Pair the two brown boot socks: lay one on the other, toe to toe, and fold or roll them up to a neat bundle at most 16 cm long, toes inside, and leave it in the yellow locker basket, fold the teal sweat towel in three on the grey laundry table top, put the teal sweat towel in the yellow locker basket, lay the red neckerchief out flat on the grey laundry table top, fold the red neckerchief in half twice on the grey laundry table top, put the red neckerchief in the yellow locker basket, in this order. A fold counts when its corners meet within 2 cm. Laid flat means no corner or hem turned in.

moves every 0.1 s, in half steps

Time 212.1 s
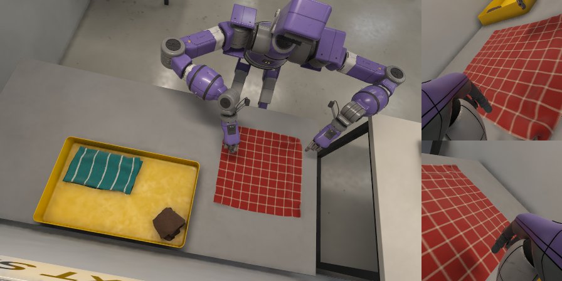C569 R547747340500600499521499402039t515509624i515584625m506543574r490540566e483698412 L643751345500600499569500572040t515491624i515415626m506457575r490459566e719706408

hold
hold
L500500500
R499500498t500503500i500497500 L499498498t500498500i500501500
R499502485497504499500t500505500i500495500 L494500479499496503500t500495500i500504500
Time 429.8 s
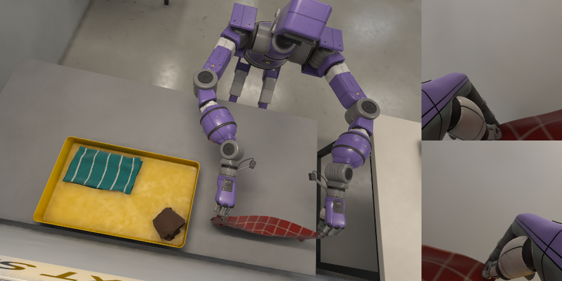C569 R533718263489579440486439422000t515542626i516554626m506545563r490543556e516702381 L619718248490579440514561578000t515460625i517448626m507455563r490457555e670698358

hold
hold
hold
hold
hold
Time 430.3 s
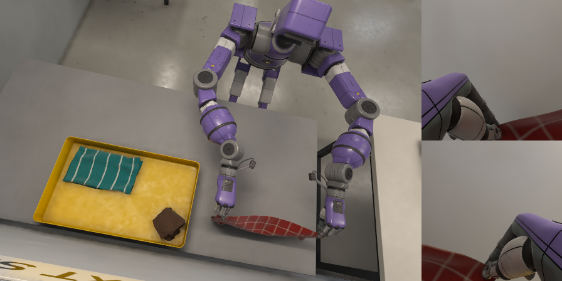C569 R533718263489579440486439422000t515542626i516554626m506545563r490543556e516702381 L619718248490579440514561578000t515460625i517448626m507455563r490457555e670698358

hold
hold
R500498509 L502496508
R502500521502500499500 L504498521503500501500
R506520546510500497500 L510518546511498499500
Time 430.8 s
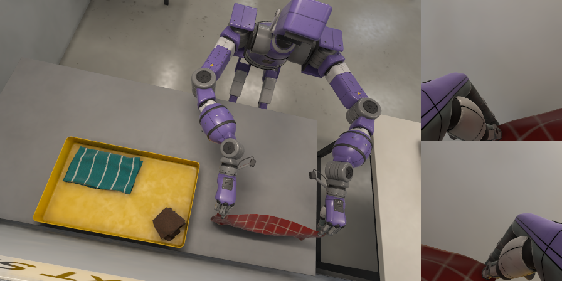C569 R533718265489580441486440421000t515542626i516554626m506545563r490543556e513702383 L619718250490580441514560579000t515460625i517448626m507455563r490457555e672698359

R512544572518500495500 L512544572517500498500
R515552591522500495500e441504539 L517552590523500497500e565498532
R518546601525500496500 L518546601525500496500e565492536
R518542601527500495500 L516542602527500495500e555496533
R517546599527500495500 L517548599527500495500e551498535
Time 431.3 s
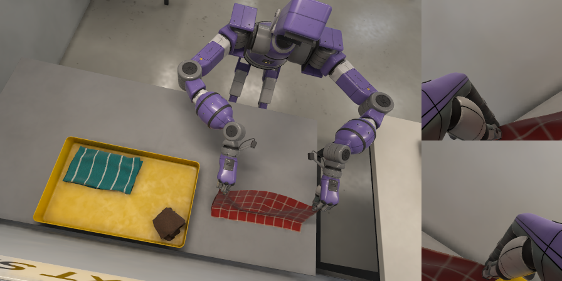C569 R537728286492588454485453413000t515542626i516555626m506545563r490543556e499704392 L623728271492588454515547587000t515460625i517448626m507455563r490457555e687698367

R516556597527500495500 L516556597527500495500
R516560593527500495500 L516562593527500495500
R515568591527500495500 L515568591527502495500
R515568587525500496500 L516568588525502496500
R516568588523500497500e480514523 L516568588523500497500e530510523
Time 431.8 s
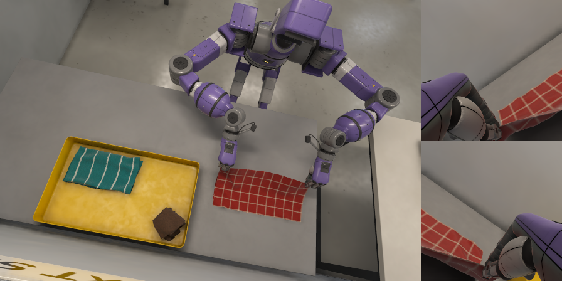C569 R542746314496597477483476404000t515543626i516555626m506545563r490543556e491708400 L628746299496597477517523596000t515460625i517448626m507455563r490457555e698701375

R515566587523500497500e482512522 L515566587522500495500e526508520
R514562580521500496500e483514520 L514560580521500496500e522510525
R514554571518500495500 L511554571519500497500
R509540554514500497500 L509542554514500497500
R507526537509500500500 L506528538508500498500
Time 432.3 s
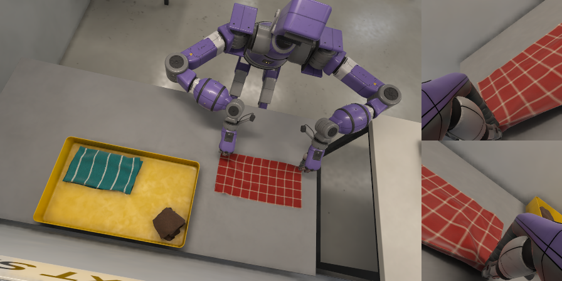C569 R545761335499600493483492402000t515543626i516555626m506545563r490543556e487711406 L631761320499600493517507598000t515459625i517448626m507455563r490457555e704704381

R506522529506500499500 L506520529506500499500
R504518525506500499500 L504518525506500499500
R501510515 L501510515
hold
hold
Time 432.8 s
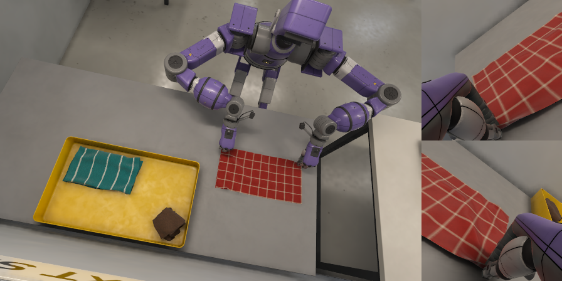C569 R546764340499600496482496402000t515543626i516555626m506545563r490543556e487713407 L632764325499600496517504599000t515459625i517448626m507455563r490457555e705705382

hold
R502496499510500497500t502524490i505474489m500500501r500500501 L500498500508500498500t503478490i504522490m500500501r500501501
R500494500518500495500t501505497i502492496m500499505r500499504 L500494500516500496500t501495497i501505497m500501505r500502504
R501494502519498497500t501488499i500513499m500498508r500497507 L501494502519500497500t500516500i498483501m500502508r500503509
R501496506515498499500t500477499i499520499m500500506r500499506 L501496506517500498500t500523500i498477500m500500506r500501507
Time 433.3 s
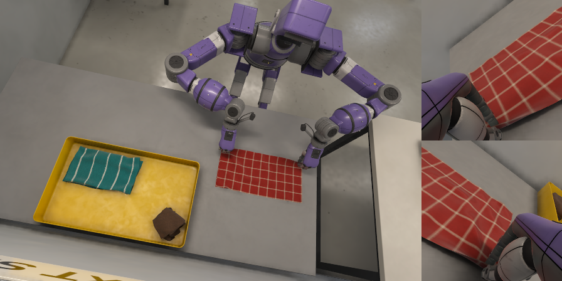C569 R546764340501600506483506402000t516541625i517556626m506543567r490541560e487712405 L632763326501600506517494598000t515461624i516445626m507456568r490459560e704704381

R501498511513500498500t499473499i498521499m500500504r500499506 L501498511513500498500t500523500i499479499m500500503r500501506
R503498514512500496500t499484500i499512500m500500502r500500504 L503500514512500496500t500512500i500489499m500500502
R504498516508500498500t500495500i500503500m500500502 L502500517508500498500t500503500i500497500m499500504
R503500519m500500503 L504500521
R503500523i500499500e495494507 L505500522i500501500m500500502
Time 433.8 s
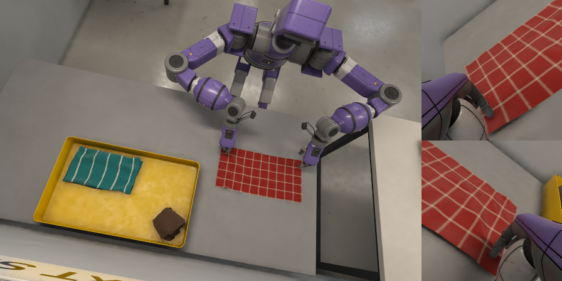C569 R547763345503599514483514402027t515518625i515576625m506543573r490541566e487711405 L633763330502599514517486598027t515482625i515424626m506456574r490460566e704703381

R504498525 L504500525
R504498525 L504498525
R505500524 L504498525
R504500525 L506500526
R504498525 L505500524e508494512
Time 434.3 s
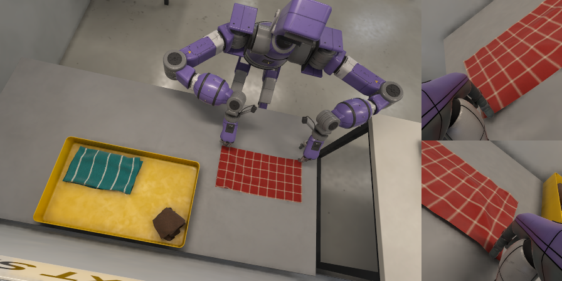C569 R548763352502599514483514402026t515518625i515576625m506543574r490541566e486710408 L634763337502599514517486598026t515482625i515425625m506457574r490460566e707704384

R505498524 L503498523
R504496521 L504494521
R502478513 L502478513
R501454502500498500500 L498454501500502500500
R508434489498486501500 L486432482498514501500
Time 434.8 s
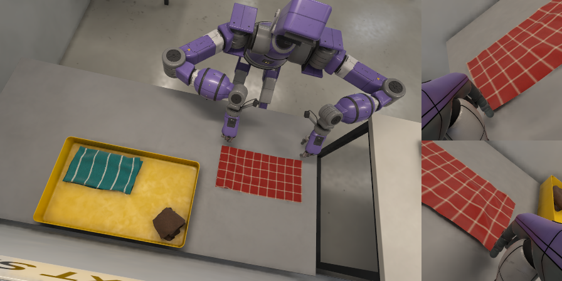C569 R549758355503599514484514402026t515518625i515576625m506543574r490541566e485708409 L635758341502599513517486598026t515482625i515425625m506457574r490460566e708702387

R519428479496472500500e504462494 L473422464496528502500
R528446468491458500500 L459436445494544501500
R534470460491446500500 L449458434490554503500
R534482456490440498500 L444470425489560505500
R534484456489440496500 L444472425490560507500
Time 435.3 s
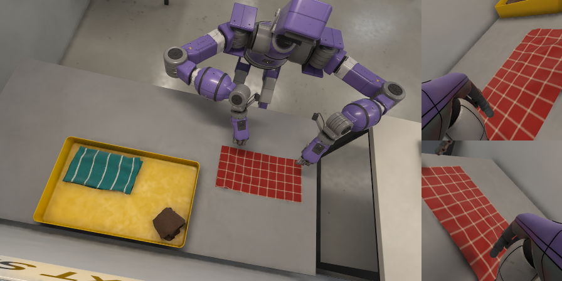C569 R556745347498600507524507403026t515518625i515576625m506543574r490541566e487704406 L624743326504600506555493583026t515482625i515425625m506457574r490460566e702697379

R537486459490440494500 L443474428493560508500e451494453
R543490460490440494500 L440480430493560508500e444496452
R553498467494440496500 L433494438494560505500
R562506476496440497500e538508456 L426514450497560504500
R566510480499440498500e545510452 L422524457498560501500
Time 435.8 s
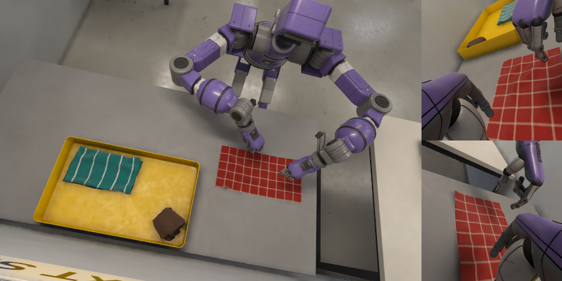C569 R569744337500600501572501430026t515518625i515576625m506543574r490541566e493706398 L606740309500600501591499542026t515482625i515425625m506457574r490460566e684698365

R569512481499438498500e556516447 L419528460498562501500
R568514484499440498500e561518449 L422526461498558501500
R564514485500446500500 L427526463498554501500
R555510488498456501500 L440518470498546501500
R540508491498466501500 L455516478497534499500
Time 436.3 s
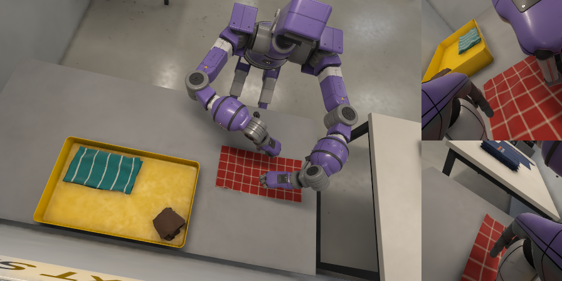C569 R587747332500600500597500477026t515518625i515576625m506543574r490541566e509710385 L585747299499600501599501488026t515482625i515425625m506457574r490460566e650704354

R522504495499480498500 L476508488497520499500
R508502498499492498500 L491504496
R503500501
hold
hold
hold
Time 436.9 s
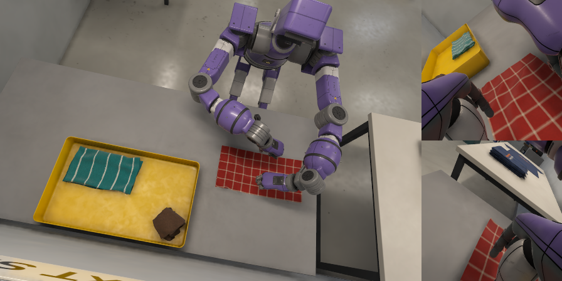C569 R589748332500600500599500483026t515518625i515576625m506543574r490541566e513711383 L583748298500600500598500483026t515482625i515425625m506457574r490460566e640704354

hold
R497500499
hold
hold
hold
R499516498501500502500 L501516497
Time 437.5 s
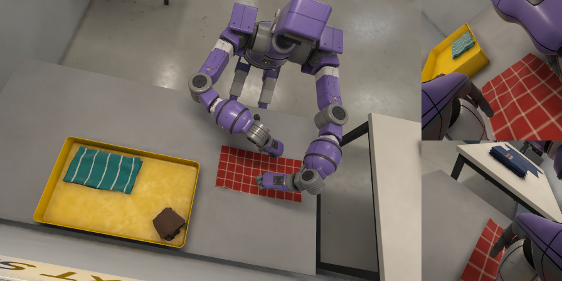C569 R589748332500600500599500483026t515518625i515576625m506543574r490541566e512711383 L583748297500600500598500483026t515482625i515425625m506457574r490460566e640704354

R498534496 L500534496500498500500
R496558493501498502500 L498558492501498497500
R495570491499498503500 L500568491501498497500
R497564495e503524501 L499564494
R501550497 L500550496
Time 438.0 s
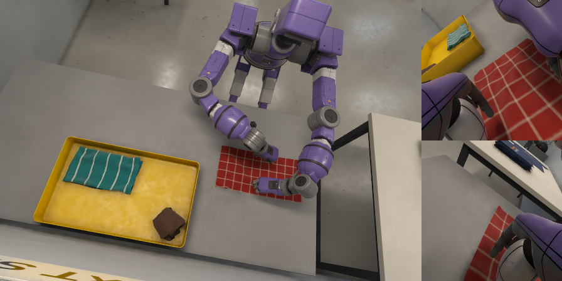C569 R588762330499600501599501484026t515518625i515576625m506543574r490541566e513718383 L583762296501600501599499484026t515482625i515425625m506457574r490460566e635711355

R499532498 L501532497
R500520500 L500520500
R500510500
L500508500499498498500
Li500499500
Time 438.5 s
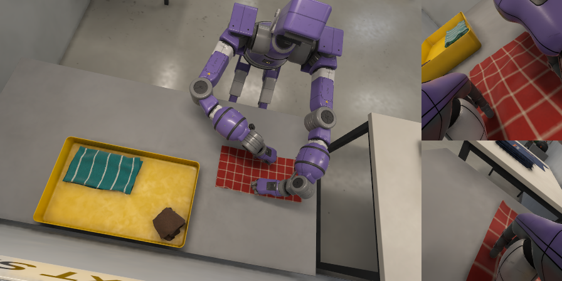C569 R588766330499600500599501484026t515518625i515575625m506543574r490541566e514720384 L583766296501600500599499485026t515482625i515426625m506457574r490460566e634713355

L502508499
Lt501499499
Rt500503500i500498500 Lt501496500i500501501
Rt500505500i500496500 Lt500495500i500504501
L502510499i500504500
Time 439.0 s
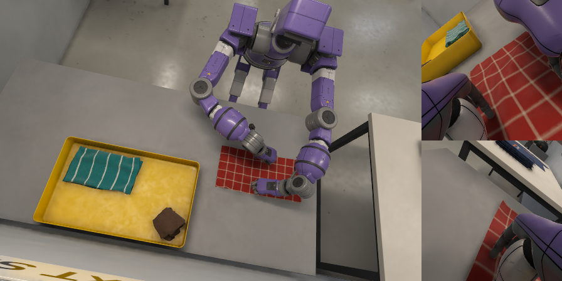C569 R588766330499600500599501484024t515520625i515574625m506543574r490541566e514720384 L583766296501600500599499485022t515478624i515427626m506457574r490460566e635713355

R498510501501500502500t500505500i500495500 Lt500495500i500506500
Rt500505500i500495500 Lt500496500i500506500
Rt500505500 Lt500496500
R497510499t500505500i500494500 Lt500495500i500507500
R497510499t500506500 Li501507500
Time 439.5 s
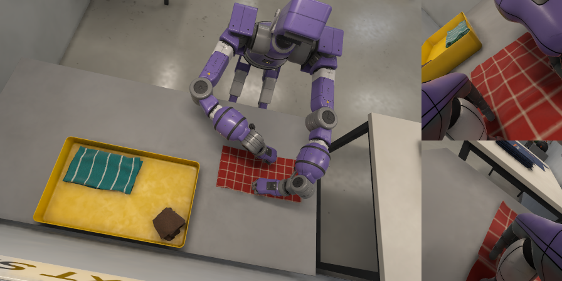C569 R588766330499600500599501484017t515525625i515571626m506543574r490541566e514720384 L583766296500600500599500485013t515472625i515432626m507457574r490460566e635713355

Rt500506500i500494500 Lt500495500i501507500
Rt500506500i500493500 Lt500496500i501508500
Rt500506499i501492499 Lt500496500i501508500
Rt500506499i501491499 Lt500495500i501508499
Rt500505499i501491499 Lt500495500i500502499
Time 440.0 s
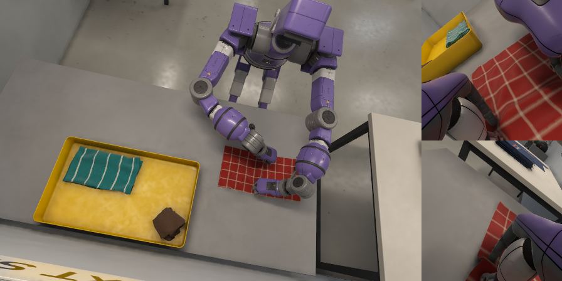C569 R589766330499600500599501484006t515533624i515565626m506543574r490541566e514720384 L583766296500600500599500485003t515467625i516440626m507457574r490460566e635713355

Lt500495500i500501499
Rt500503500i501493500 L502510499t500494500
Rt500503500i501493499 Lt500494500
Rt500504500i501492499 Lt500493499
Rt500504500i501491499 Lt500492499
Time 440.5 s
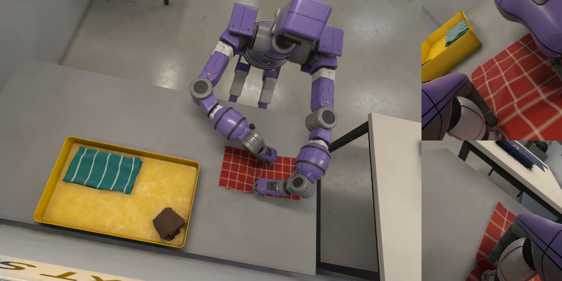C569 R589766330499600500599501484000t515536625i516559626m506543574r490541566e514720384 L583766296501600500599499485000t515460625i516440626m506456574r490460566e635713355

Rt501505500 Lt500492499
Rt500505500i501492499 L502510499
Rt500506499i501491498 Li500502500
Rt500507499i501491498 Lt501490496i501511497m500500498r500500499
Rt501504499i501495499 L500512500t502482492i503519493m500500497r500500497
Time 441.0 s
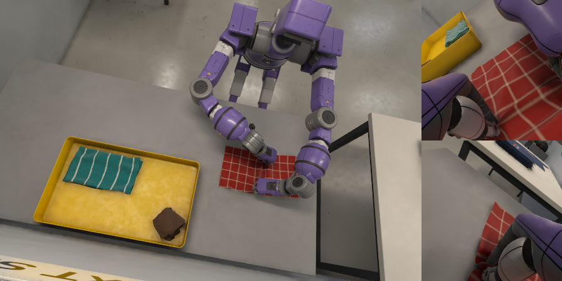C569 R588766330499600500599501484000t514539625i516556627m506543574r490541566e514719384 L583766296501600500599499485000t515455625i516441625m507456573r490460565e635713355

Rt501513496i502486496m500500499r500500499 L502512499t503476488i505524489m500500497
R500510500t502522492i504477491m500500497r500500497 Lt503476489m500500497r500500497
Rt503528488i505472487 Lm500500497r500500497
Rm500500497r500500497 Lm500500497
Rm500500497r500500497 Lm500500497r500500497
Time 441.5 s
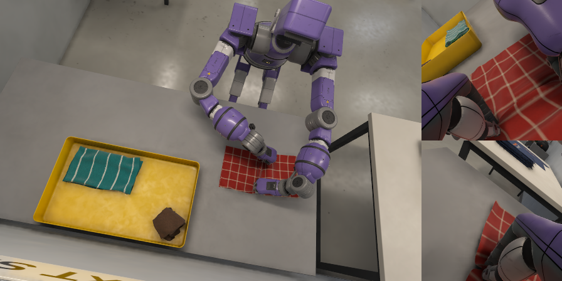C569 R588766330498600500599502484000t515540625i517554626m506543571r490541562e514719384 L583766296501600499599499485000t516455624i516442625m507456569r490460561e635713355

Rm500500497 Lm500500497r500499497
Rm500500497r500500497 L502510499502502499500m500500497
Rm500500497 Lt501480490i504520491m500500497r500499498
Rm500500497r500501497 Lm500500497r500499498
Rm500500497 Lm500499498
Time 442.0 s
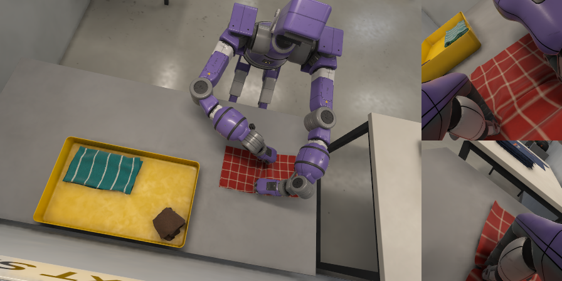C569 R588766330498600500599502484000t515540625i517554626m506544566r490541558e514719384 L583766296501600500599499484000t516453624i516445624m507456564r490458557e633713355

Rm500500497r500501498 Lm500499498r500499499
Rm500501498r500501498 Lr500499499
hold
Rm500501499r500501499
R500502500 L502500499
R500486500502498499500 L502486499
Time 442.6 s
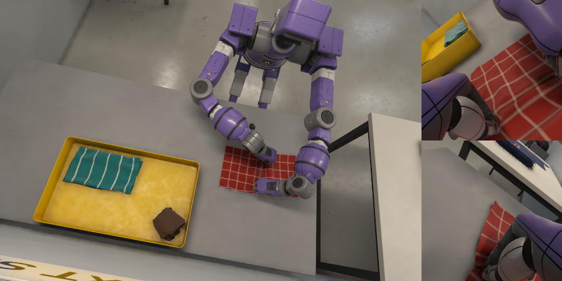C569 R588765330498600500599502484000t515540625i517554626m506545563r490543555e514719384 L583766296501600500599499484000t516453624i516444624m507455562r490457555e634713355

R500474500 L499472498
R500466500501500497500 L500464500
R500468500 L500466500499498503500
R500470500 L502470499
R502476499 L502478499
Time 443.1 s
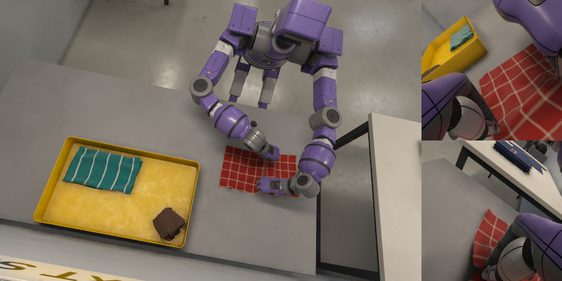C569 R588757330499600501599501484000t515540625i517554626m506545563r490543555e513716383 L583757295500600500599500485000t516453624i516444624m507455562r490457555e637709354

L498490501
L498498501
Li504520491
Lt501488494i502512495m500499498r500499498
Lt500497498i501503499m500499497
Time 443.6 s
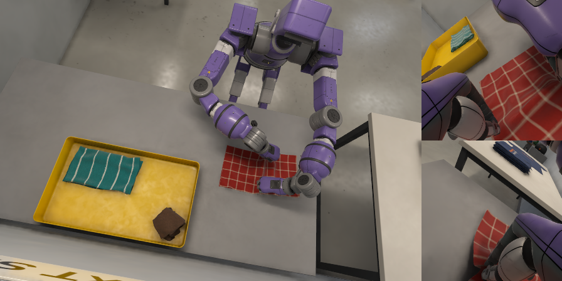C569 R588756330499600501599501484000t515540625i517554626m506545563r490543555e514716383 L583756295500600500599500485000t516454623i516444624m507454561r490457554e637709354

Lt499501499i500499500m499500500r500499500
Lm500501503r500501503
R501500502 Lt500500499m500502505r500502504
Lt500504501i500500502m500502512r500503511
hold
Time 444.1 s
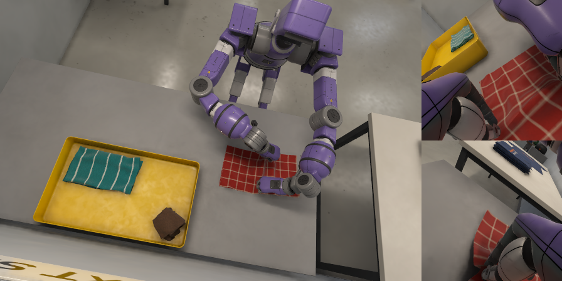C569 R589756330499600501599501485000t515540625i517554626m506545563r490543555e514716383 L583756295500600500599500485000t515457623i516442626m507457570r490459562e637709354

Lt499502501i500502501
Lt500502500i501504499r500500502
Lt501492496i502512495m500500499r500500499
R500504500499500498500 Li502511496r500500498
R500514500 L500498500t500505500i499496500r500500499
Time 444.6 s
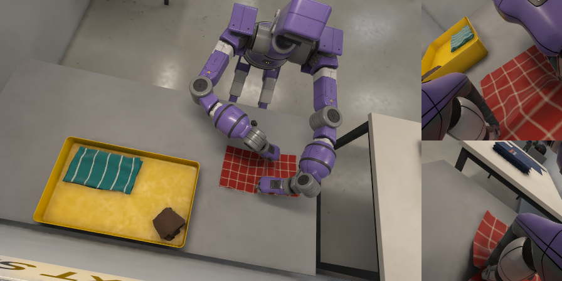C569 R589757330500600500599500485000t515540625i517554626m506545563r490543555e513716383 L583756295500600500599500485000t515458623i517447625m506457573r490459564e637709354

R500522500 Lt500523502i498478502m500500501r500500501
R499526498 L498498501t500529502i498471501
R499524498 Lt500525500
R500524500e499506503 L500498500500502500500i500488499
R500520500
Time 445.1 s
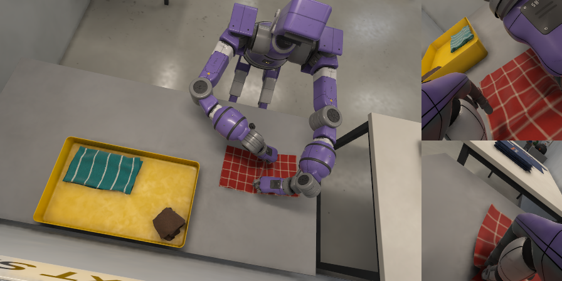C569 R588763330500600500599500485000t515540625i517554626m506545563r490543555e514719384 L583756296500600500599500484036t515488624i515418626m506457574r490459566e637709354

R500510500
L500500500t500500501m500500501
hold
Li500501500
hold
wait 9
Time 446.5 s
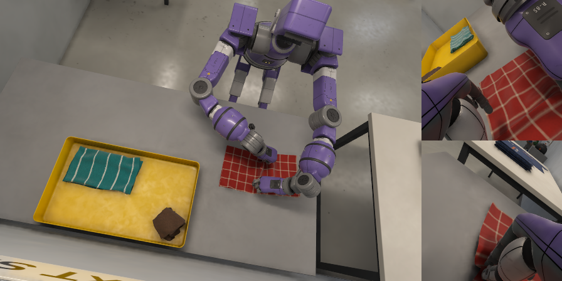C569 R588764330500600500599500485000t515540625i517554626m506545563r490543555e514719384 L583756296500600500599500484037t515489625i515418626m506457575r490459566e636708354

L504516500502498499500t500497500i500503500
L510532502501496497500t500495499i500506499m500500499
L512544501t500499500i500501500m500499500
L507544501500498500500t500496500i500505500
L503534501t500501500i500499500
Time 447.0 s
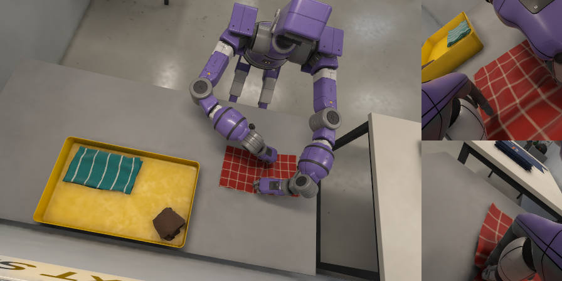C569 R589764330500600500599500485000t515540625i517554626m506545563r490543555e514719384 L585764296501600500599499486032t515486625i515421626m506456574r490459566e639713355

L500520500
L500510500
Li500497500
hold
Li499496500
L502508499i499496501
